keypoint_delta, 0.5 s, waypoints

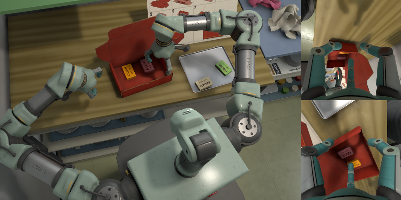R 91 1005 623, 5 100 2, -61 5 -79, 92, tips 0 -54 147, 47 27 147, -47 27 147. L -190 976 505, 12 91 40, -96 0 28, 53, tips 0 35 147, 30 -17 146, -30 -17 146. Base. Camera 1116, 4 91 40, 100 -4 0

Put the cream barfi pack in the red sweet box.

R712530431482505503492495485t500499500i501500500m499501500 L502499501496501500505501498t500500500i500500500m500500500 B500500500
